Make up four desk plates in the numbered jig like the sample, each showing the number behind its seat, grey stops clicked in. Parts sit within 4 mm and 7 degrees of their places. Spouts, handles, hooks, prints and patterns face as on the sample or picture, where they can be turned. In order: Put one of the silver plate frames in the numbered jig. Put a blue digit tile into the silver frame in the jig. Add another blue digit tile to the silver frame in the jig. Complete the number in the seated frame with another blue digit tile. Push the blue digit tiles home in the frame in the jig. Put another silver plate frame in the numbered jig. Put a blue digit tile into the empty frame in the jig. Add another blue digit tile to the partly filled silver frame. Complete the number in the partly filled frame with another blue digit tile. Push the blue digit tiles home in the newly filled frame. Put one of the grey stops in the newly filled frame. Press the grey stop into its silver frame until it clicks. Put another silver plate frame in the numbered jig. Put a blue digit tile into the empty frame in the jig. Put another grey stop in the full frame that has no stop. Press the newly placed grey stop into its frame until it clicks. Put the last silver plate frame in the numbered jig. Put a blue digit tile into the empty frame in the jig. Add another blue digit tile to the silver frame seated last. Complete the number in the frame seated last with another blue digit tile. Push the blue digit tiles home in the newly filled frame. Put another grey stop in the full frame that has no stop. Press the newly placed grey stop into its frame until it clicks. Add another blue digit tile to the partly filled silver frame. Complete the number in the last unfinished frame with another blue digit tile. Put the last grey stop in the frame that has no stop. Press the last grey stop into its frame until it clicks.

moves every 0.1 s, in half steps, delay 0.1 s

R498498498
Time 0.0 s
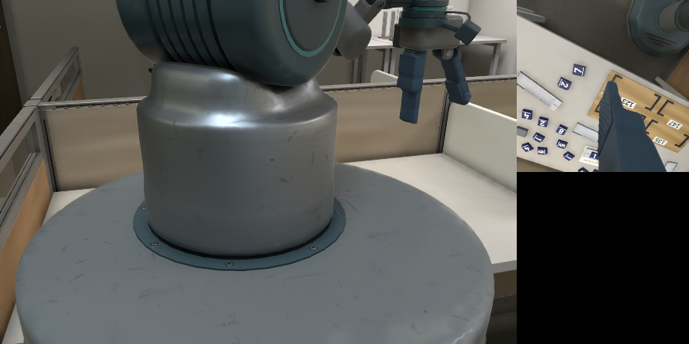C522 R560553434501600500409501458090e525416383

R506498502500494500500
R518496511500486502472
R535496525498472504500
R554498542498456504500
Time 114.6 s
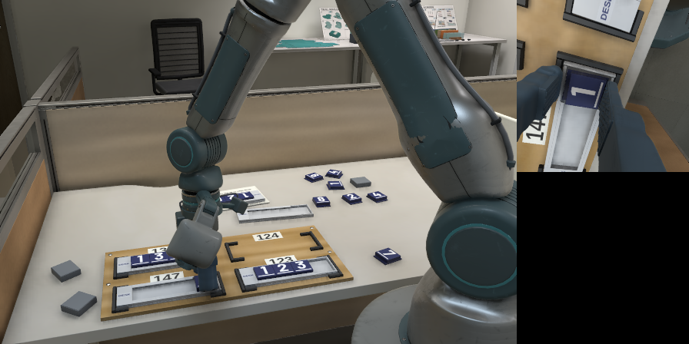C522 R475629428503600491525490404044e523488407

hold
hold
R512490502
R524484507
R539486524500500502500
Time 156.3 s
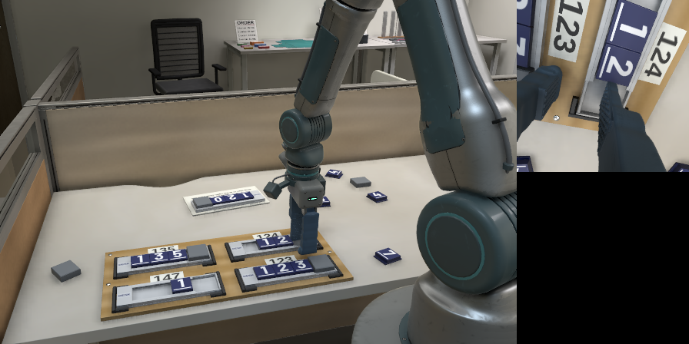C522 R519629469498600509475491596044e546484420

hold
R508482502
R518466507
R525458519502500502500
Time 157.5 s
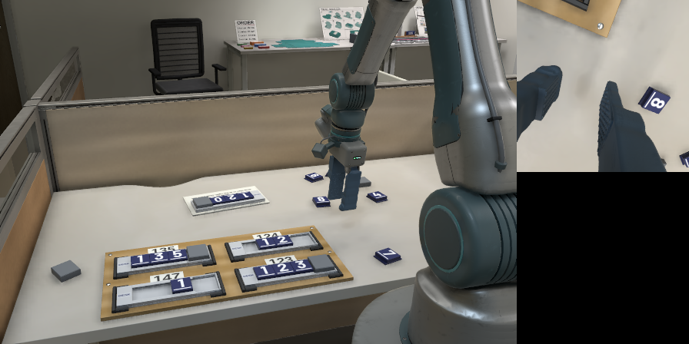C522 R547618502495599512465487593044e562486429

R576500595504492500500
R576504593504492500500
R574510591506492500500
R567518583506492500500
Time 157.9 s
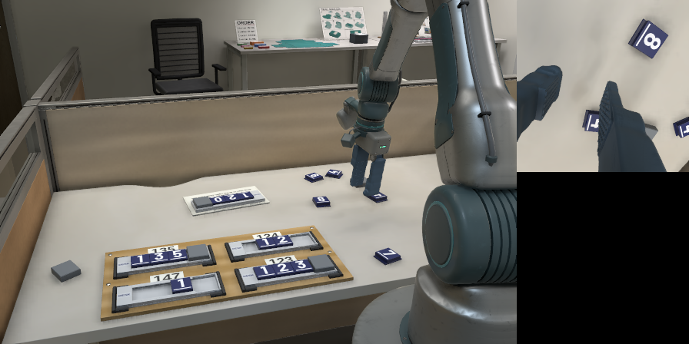C522 R563619523493599514460485590044e569493442

R555524568504494500500
R538526550504496500500
R525524531
R512512512
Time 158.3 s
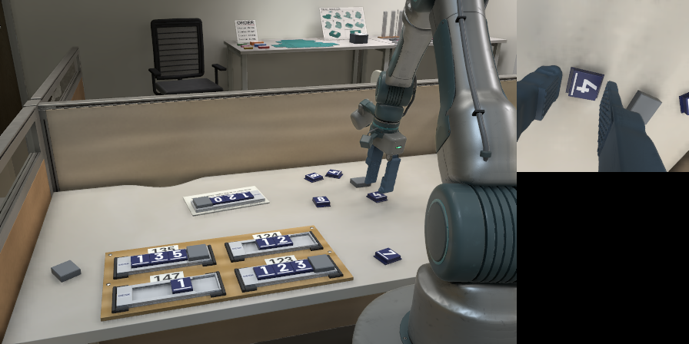C522 R573625535492599515457483588044e574501451

R502502502
hold
hold
hold
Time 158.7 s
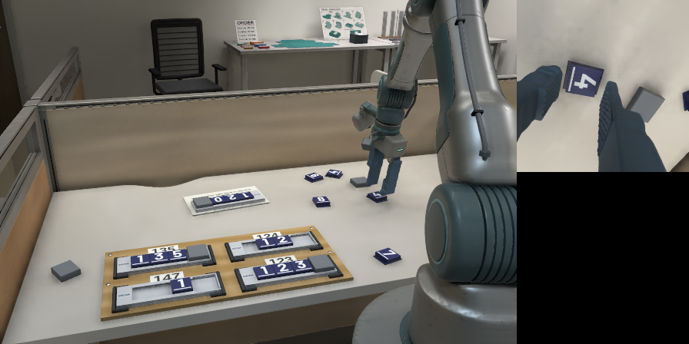C522 R573625535492598516457482588044e574502452

hold
hold
R498496498
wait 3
R498508496
R498520496
R498526496
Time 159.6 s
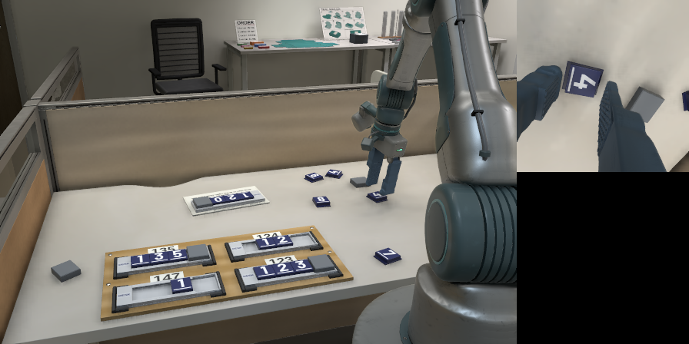C522 R573627535492598516457482588044e574503453

R498524496
R498514498
R500504498500500500485
R500498496
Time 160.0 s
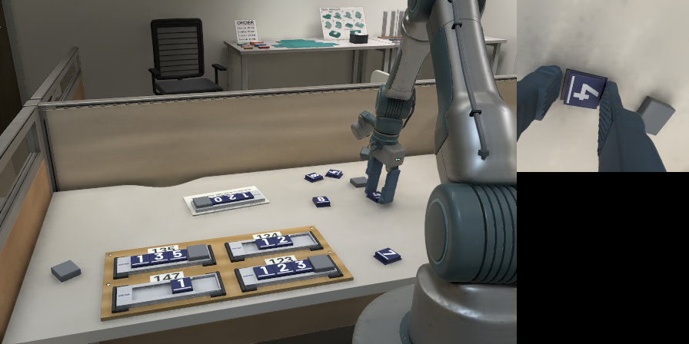C522 R573632535492598516457482588044e574504454

R500498494
R500498496
hold
hold
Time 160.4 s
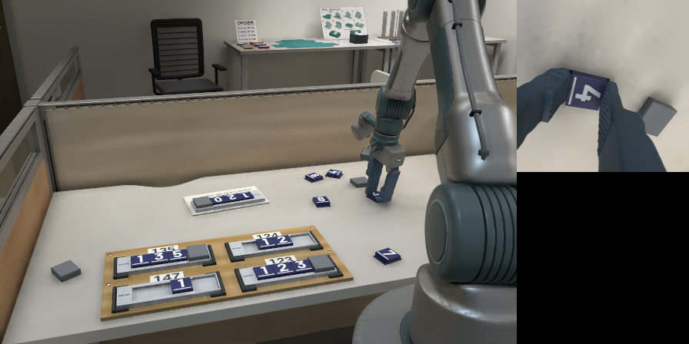C522 R573632535492598516457482588035e574504454

R500498498500500498492
hold
R498498498500500500500
hold
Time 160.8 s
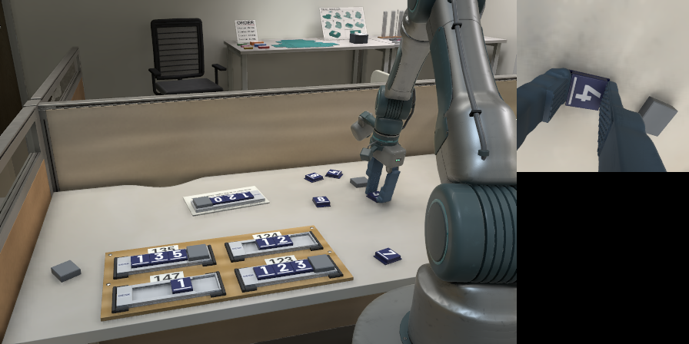C522 R573632535493599516457483589035e574504454

hold
R498478496
R496458494
R485446481
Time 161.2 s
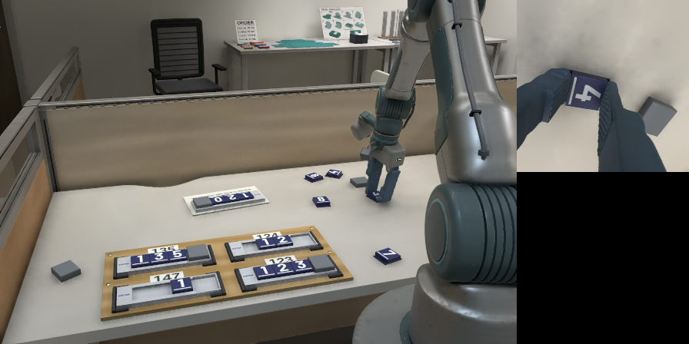C522 R573629534492598516457483589035e574502452

R471446467500502500500
R454456448498506498500
R441468432496508498500
R429480419496508498500
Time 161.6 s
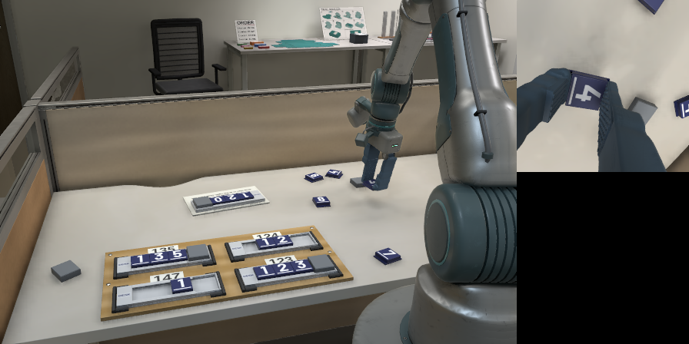C522 R565619526494599515459483590035e569493442

R425488415496506500500
R423496413496506500500
R423498413496508500500
R422498411496508500500
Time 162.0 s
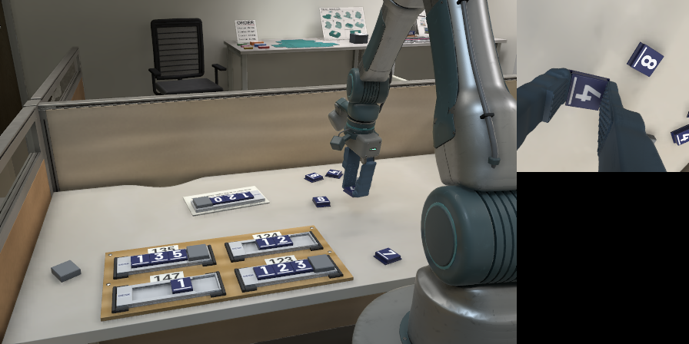C522 R549618508495599514464486592035e561486431

R424498411496508500500
R424502411496508500500
R425506415496508500500
R433514423496508500500
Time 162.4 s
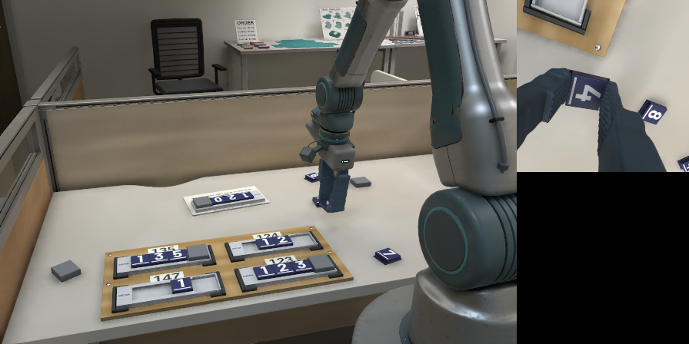C522 R532618489497599512470488595035e554483421

R443520436496506500500
R458522452496504502500
R473520469
R489510486
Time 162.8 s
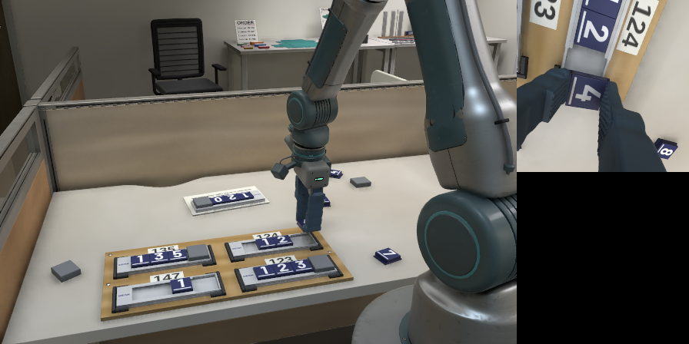C522 R521623476498599510474490596035e549483420

hold
R502498498500500500500
hold
hold
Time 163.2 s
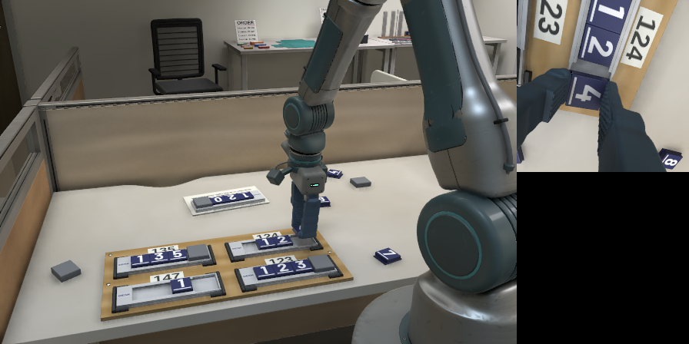C522 R520624475497600510475490596035e549483420

hold
hold
R502498500
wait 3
R500506500
R500514502
R500518502
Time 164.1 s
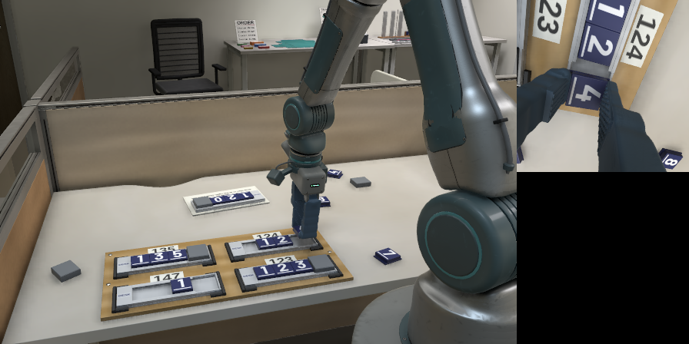C522 R520625476498600509474490596035e548484422

R500516500
R500510498
R500504498500500500510
R500500498500500500509
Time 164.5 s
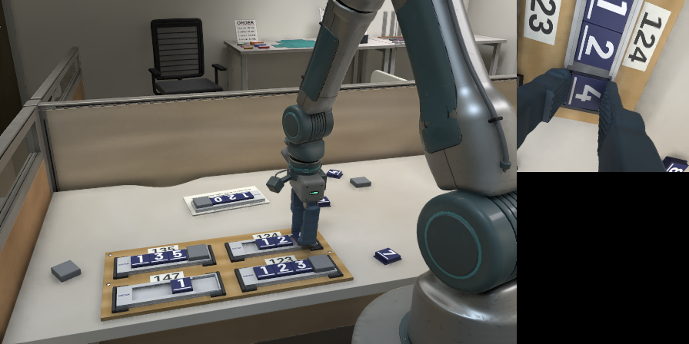C522 R520629476498600509474490596035e547485424

hold
hold
hold
hold
R512490500
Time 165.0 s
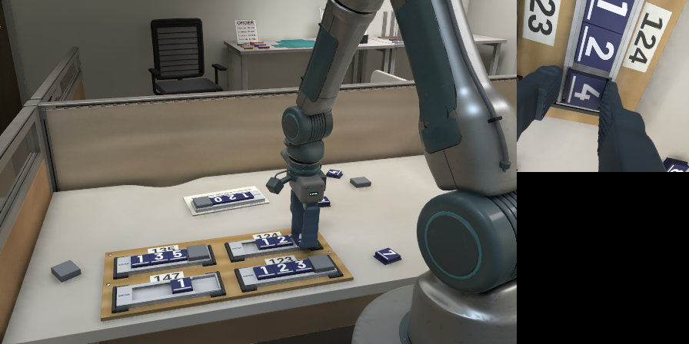C522 R520629476498600509474490596044e547485424

R526484501
R546486494
R559496484
R545502482
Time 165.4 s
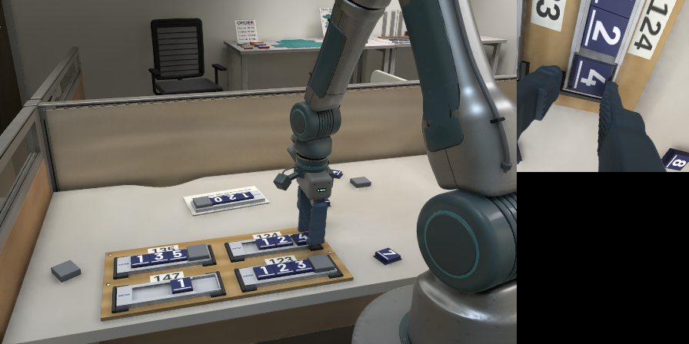C522 R527627475497600509474490596044e552483422

R521508481
R497506486
R480502491
R470498491
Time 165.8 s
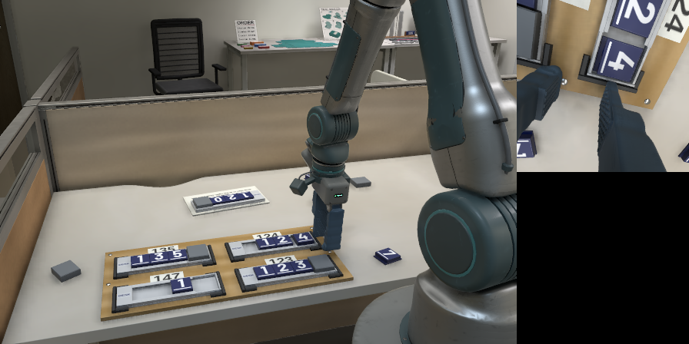C522 R530628472497600510475490596044e552483421

R462498488
R462498488
R468498491
R480498493
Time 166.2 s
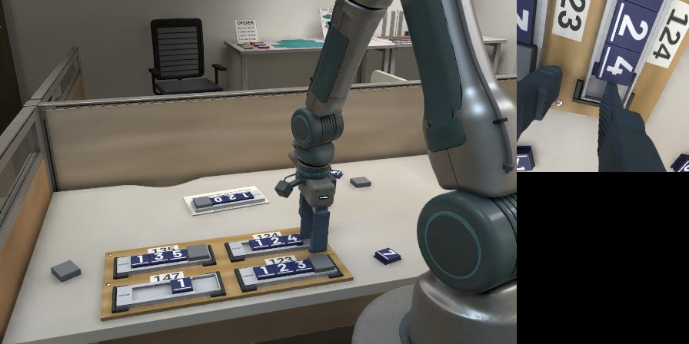C522 R522628470498600509474490596044e548484420

R488498496
hold
hold
R506496500
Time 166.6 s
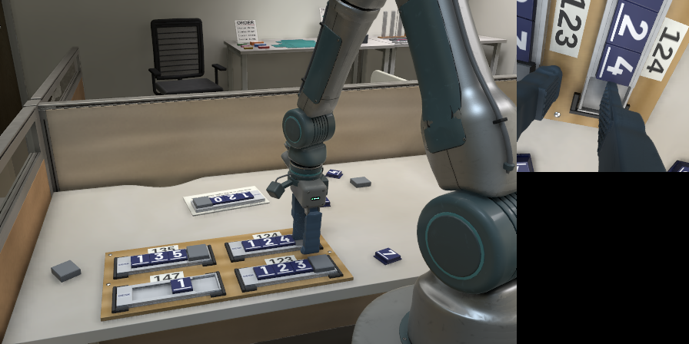C522 R520628470498600509474490596044e547484420

R512494500
R510482502
R506470504500498500509
R511462516500490500500
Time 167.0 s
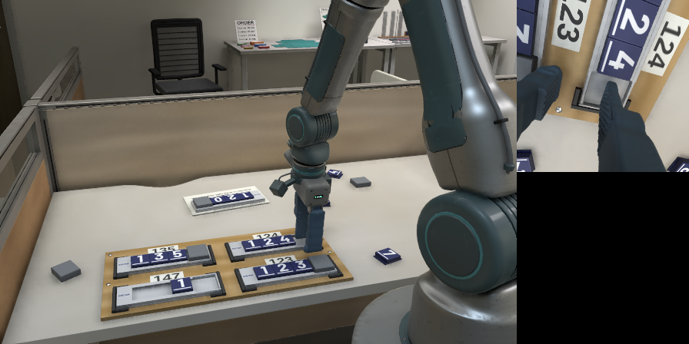C522 R522626470498600509474490596044e549482418

R521460537500480500500
R532468561500466500500
R541478578502456502500
R548488592502448502500
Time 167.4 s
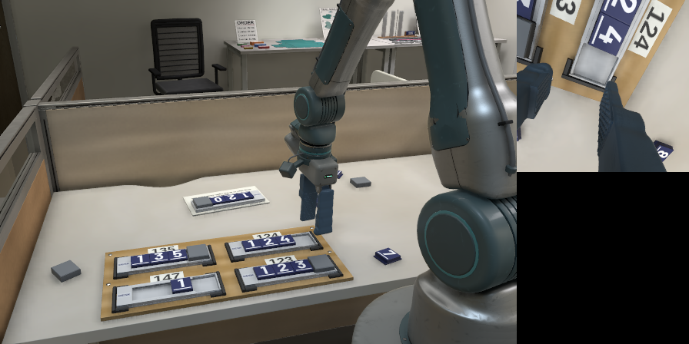C522 R527619480496600509456490589053e554482420

R552494598502444500500
R552496602502442500500
R552496600502442502500
R552498600502442502500
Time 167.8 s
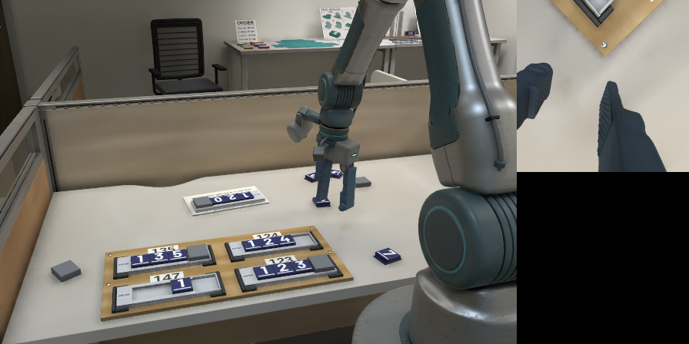C522 R538618502491599506423489564053e559488434

R552498600502442500500
R552498600502442500500
R552498600502442502500
R552504600502444502500
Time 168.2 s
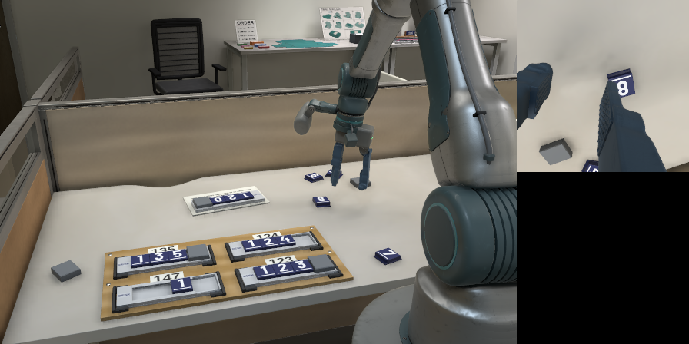C522 R550618524489599502404489525053e565499449

R550510600502444502500
R544518588502450502500
R537522574504458502500
R526524553504468500500
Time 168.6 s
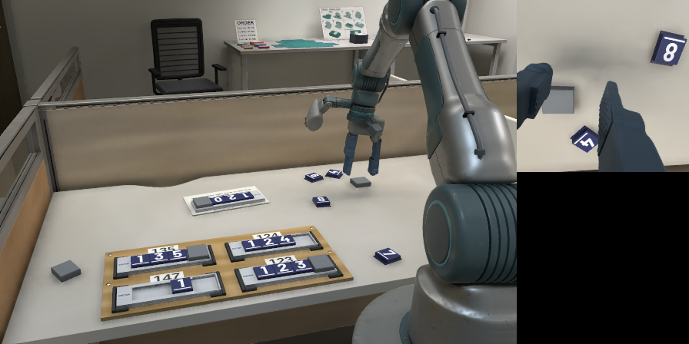C522 R560621545487599497402487486053e570516464

R517522533502480500500
R507512514
R502502502502498500500
hold
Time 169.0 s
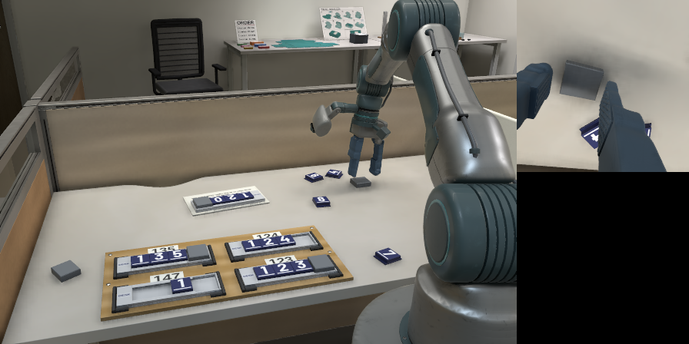C522 R564625552487599496405486473053e571522468

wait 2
R500496498
hold
R498494498
hold
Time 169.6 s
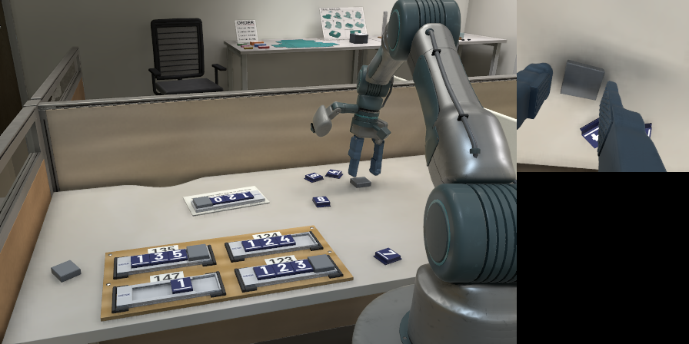C522 R564625552487599496405487473053e571521467

hold
hold
R500508496
R500520496
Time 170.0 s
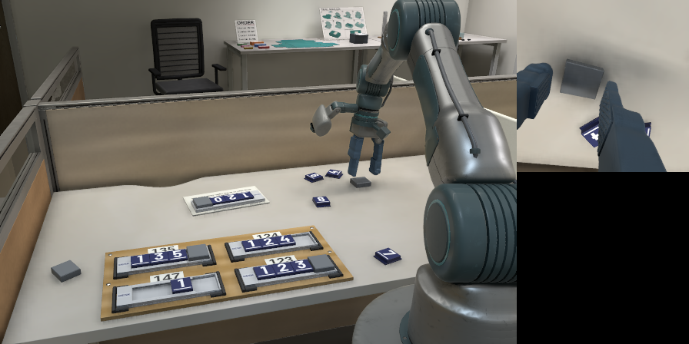C522 R563626552487599497405487473053e571522468

R498528496
R498526496
R498514498500500498500
R500504498500500498485
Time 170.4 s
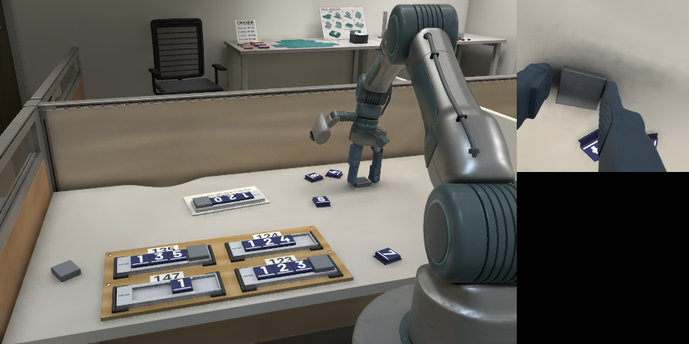C522 R563631552488599496405487473053e571524469

hold
R502498498
R502496498
hold
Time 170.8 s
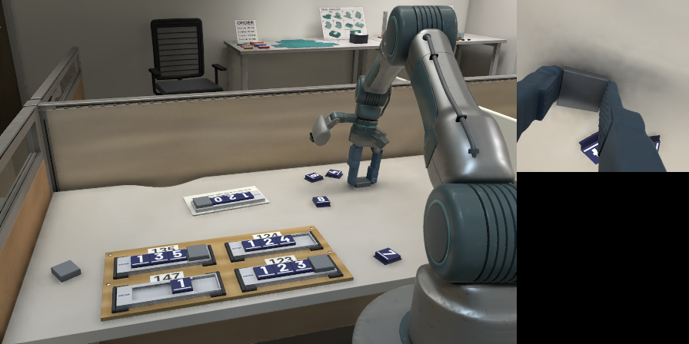C522 R564632552488599496405487473043e571524469

R500496498500500500492
hold
hold
hold
R498478496
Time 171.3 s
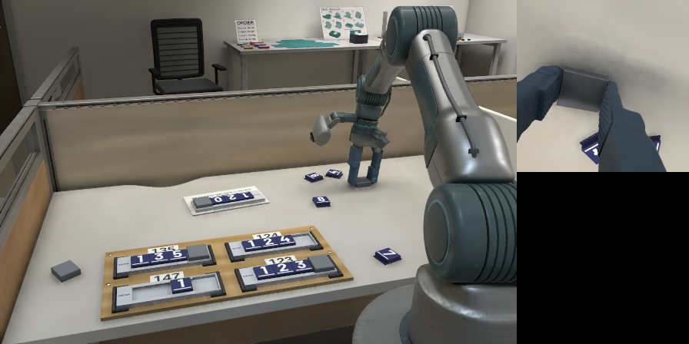C522 R564632552488599496405487473043e571524469

R496458492500498500500
R489446478502490500500
R480446459500480500500
R469456435500468500500
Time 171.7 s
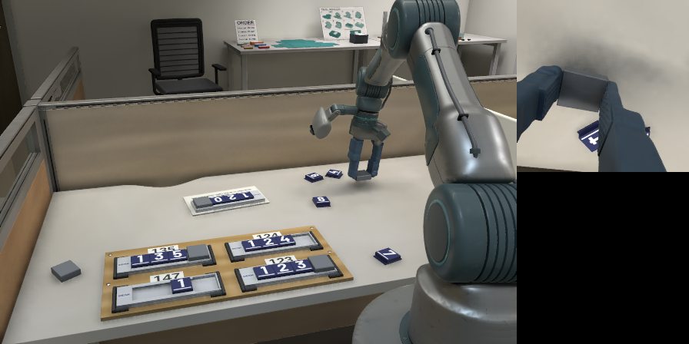C522 R562623549488599496406487468043e570516464

R461470414498456500500
R454480400498450500500
R450488392500446498500
R448494388500444500500
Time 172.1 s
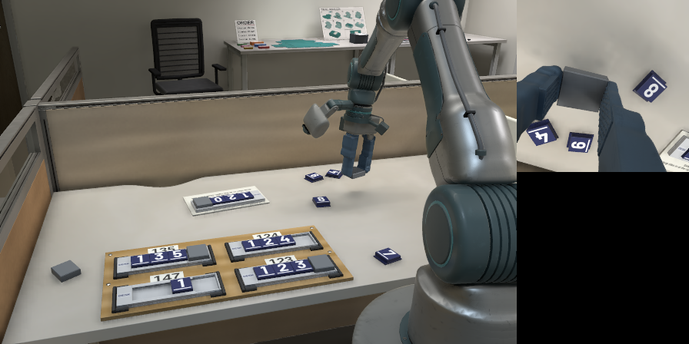C522 R554618530490599493422488439043e564502452

R448496388498444500500
R448496390498444500500
R448496392498444500500
R448498390500444500500
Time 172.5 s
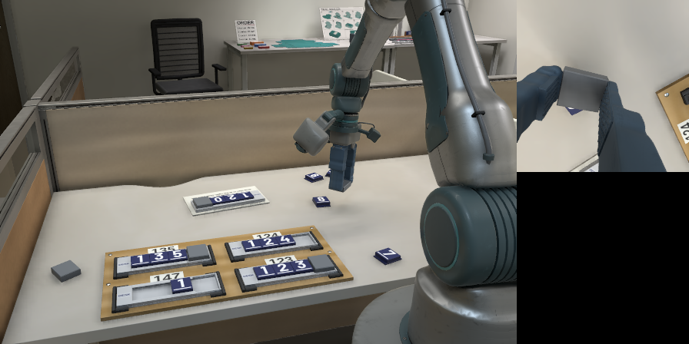C522 R542618506495599490455489411043e558492439

R448498390500444500500
R448500390498446500500
R450506394498446500500
R456514404498452502500
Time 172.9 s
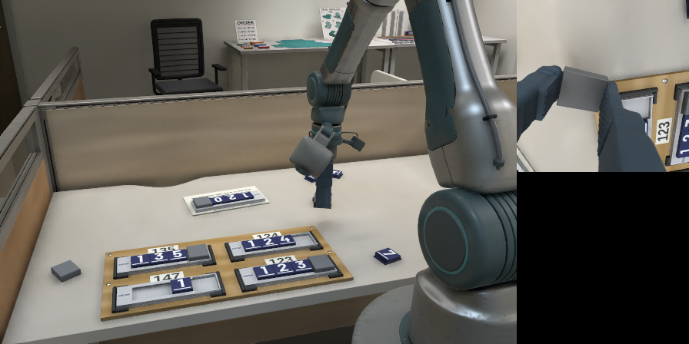C522 R531618483500599489495490401043e553485426

R463518418500460502500
R472520441500470502500
R483518463498480500500
R493512482
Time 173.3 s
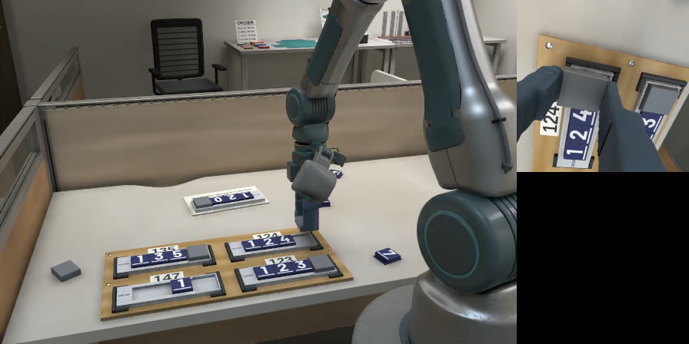C522 R524623467503599490523490403043e549484422

R498502494500498500500
hold
hold
hold
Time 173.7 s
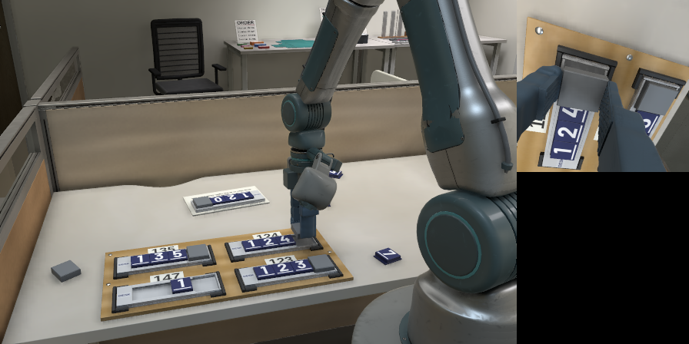C522 R523624466503599490525489404043e548484422

hold
R500500500
R502500500
hold
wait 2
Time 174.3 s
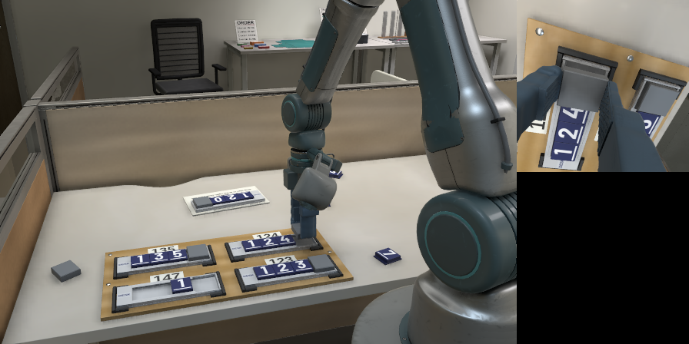C522 R523624466503599490525489404043e548484422

R500506500
R500514500
R500518500
R500516498
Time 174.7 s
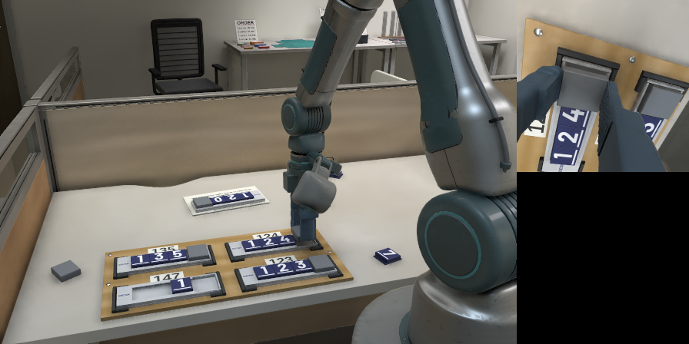C522 R523627466503599490525489404043e547485424

R500508498
R502502498500500500510
R502500498500500500509
hold
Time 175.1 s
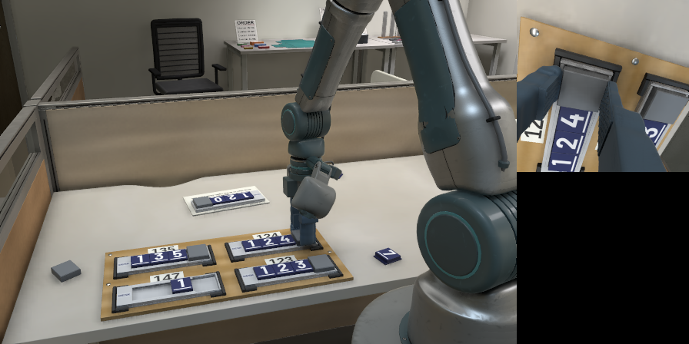C522 R523628466503599490525489404051e546486425

hold
hold
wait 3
R502484496
R500472498
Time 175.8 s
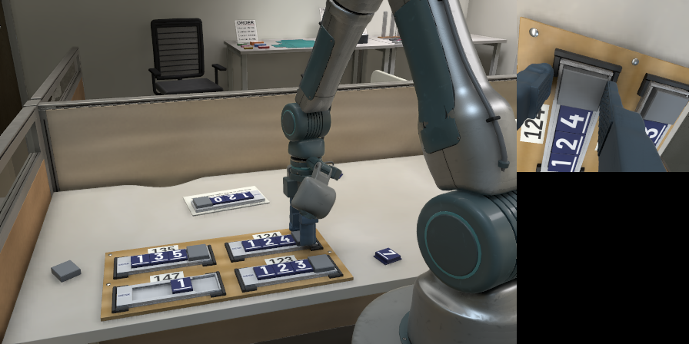C522 R523628466503599490525489404052e547486424

R495476520
R490490542
R493504534
R498512512500500502500
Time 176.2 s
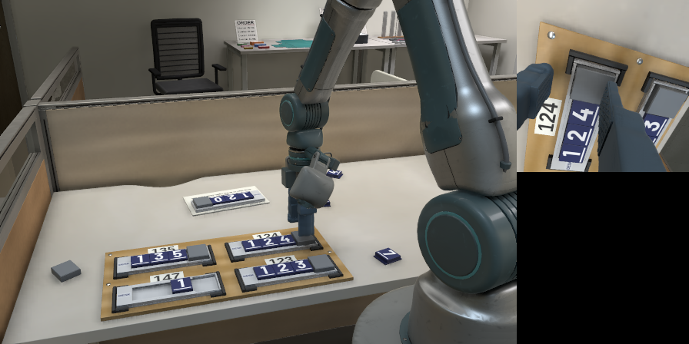C522 R522625472503599490525489404052e547487426

R500516498
R500520498
R500522498
R502528498
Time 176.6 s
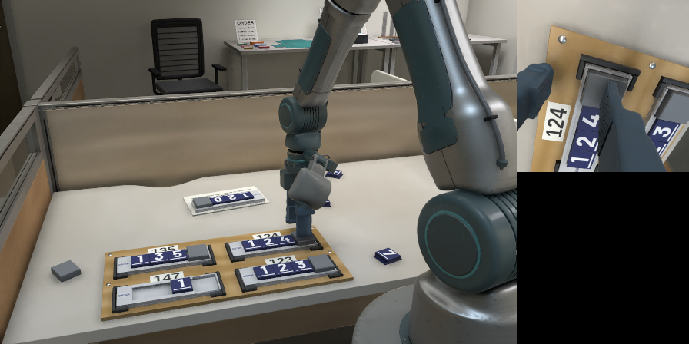C522 R522627472503599490525489404052e546488428

R500532498
R500534498
hold
hold
R502512498
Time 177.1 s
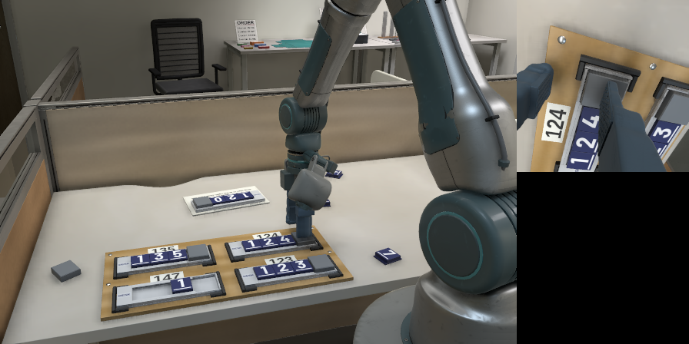C522 R522627472503599490525489404052e546488428

R502492494
R507486484
R509486470
R509492466
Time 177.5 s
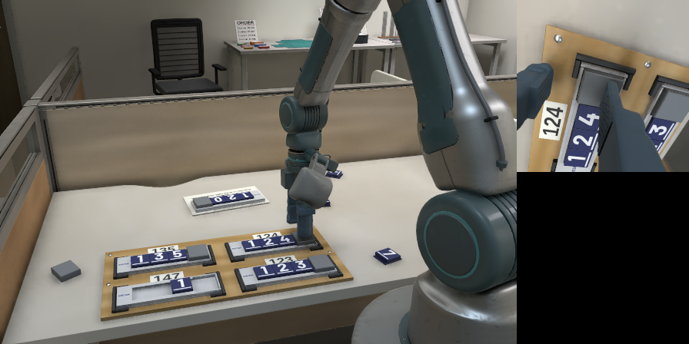C522 R523626469503599489525489404052e547486425

R509500470
R505508482
R500512494
R500510502
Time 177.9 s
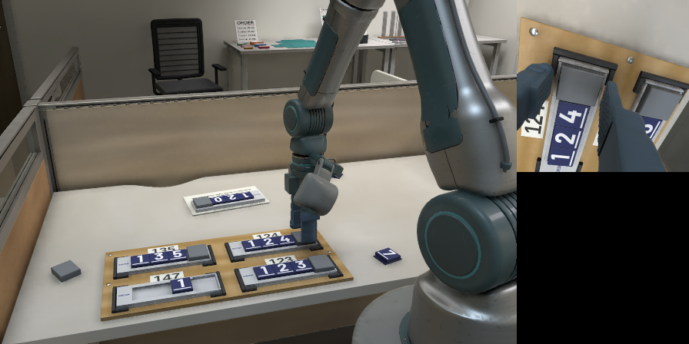C522 R524627465503599490525489404052e547485424

R500506504
hold
hold
R500498500502500500489
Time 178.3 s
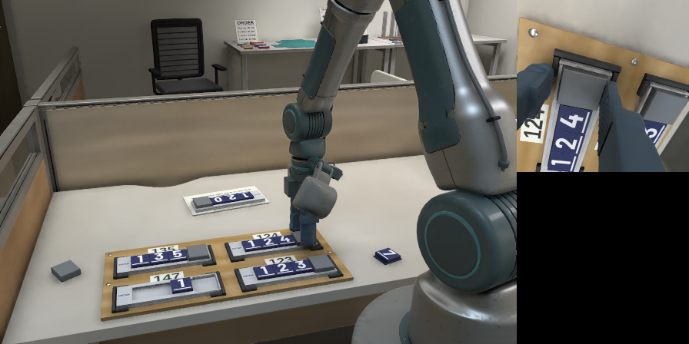C522 R524628466503599490525489404052e547486425

hold
R502498498500500500500
hold
hold
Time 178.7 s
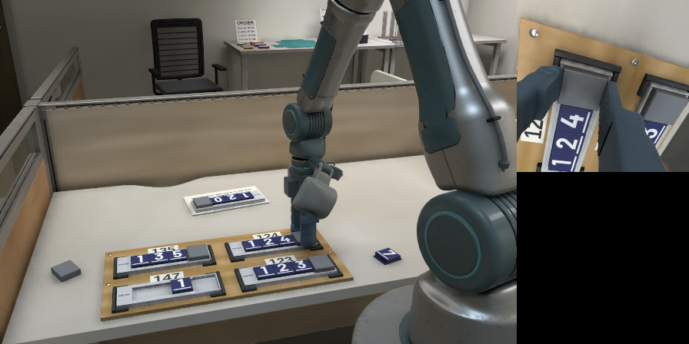C522 R524628466503599490525490404043e547486425

R500494498
R500492498500500500497
R500492500
hold
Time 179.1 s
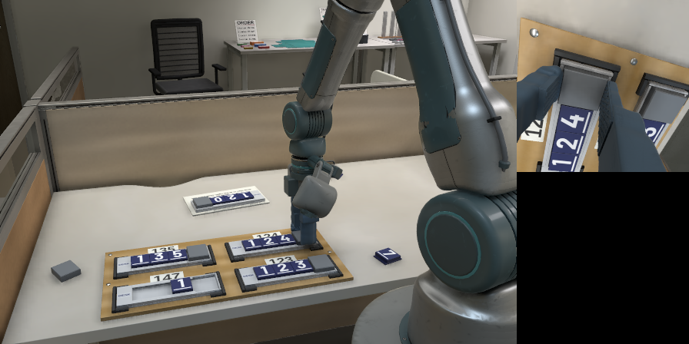C522 R524628466503599490525490404043e547486424

hold
hold
R500502498
R500504498500500500510
hold
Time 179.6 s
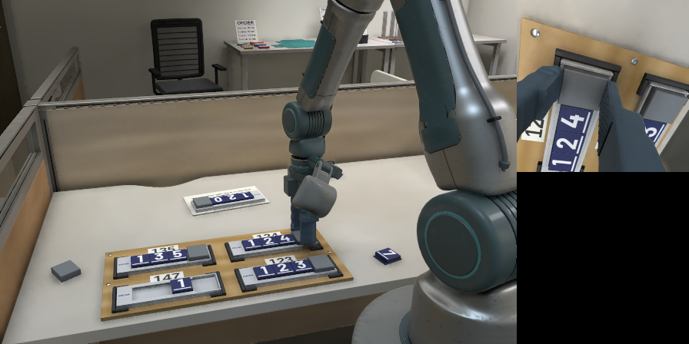C522 R523628466503599490525489404046e547486425

hold
hold
R502496498
R502484498
R504470500500500500491
